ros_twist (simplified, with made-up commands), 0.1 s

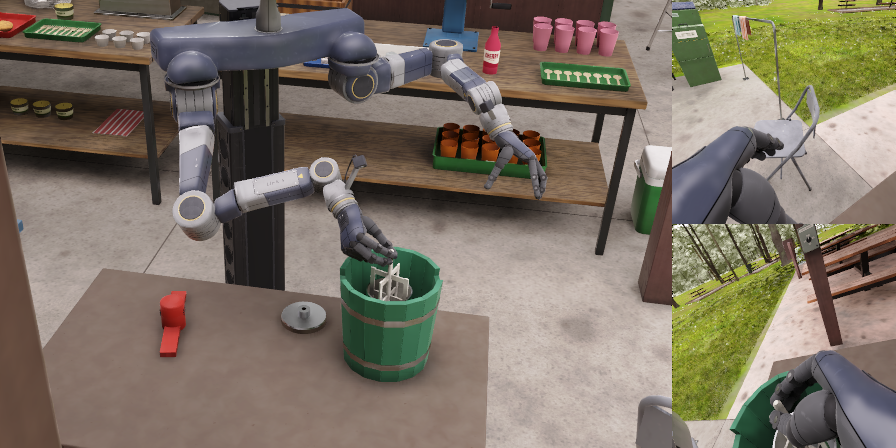R 609 54 271, 58 63 -52, 73 -68 -1, 3, tips 15 37 124, 23 53 125, 6 56 125, -10 43 56, -22 42 51. L 509 433 302, 40 -38 -84, -72 -69 -3, 96, tips 15 12 123, 21 -106 124, 4 -106 125, -13 -107 122, -28 -104 102. Base. Camera 1901 -690 1236, -77 37 -51, 42 91 3

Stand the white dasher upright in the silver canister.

right_twist: {linear: {x: 0.007, y: 0.002, z: -0.063}, angular: {x: -0.42, y: 0.37, z: -0.03}}
right_gripper: {position: 0.000}
right_thumb: {thumb_x: 0.000, thumb_y: 0.000, thumb_z: 0.000}
right_index: {index_x: 0.000, index_y: 0.000, index_z: 0.000}
right_middle: {middle_x: 0.000, middle_y: 0.000, middle_z: 0.000}
right_ring: {ring_x: 0.000, ring_y: 0.000, ring_z: 0.000}
right_little: {little_x: 0.000, little_y: 0.000, little_z: 0.000}
left_twist: {linear: {x: 0.000, y: 0.000, z: 0.000}, angular: {x: 0.00, y: 0.00, z: 0.00}}
left_gripper: {position: 0.096}
left_thumb: {thumb_x: 0.000, thumb_y: 0.000, thumb_z: 0.000}
left_index: {index_x: 0.000, index_y: 0.000, index_z: 0.000}
left_middle: {middle_x: 0.000, middle_y: 0.000, middle_z: 0.000}
left_ring: {ring_x: 0.000, ring_y: 0.000, ring_z: 0.000}
left_little: {little_x: 0.000, little_y: 0.000, little_z: 0.000}
cmd_vel: {linear: {x: 0.000, y: 0.000}, angular: {z: 0.00}}
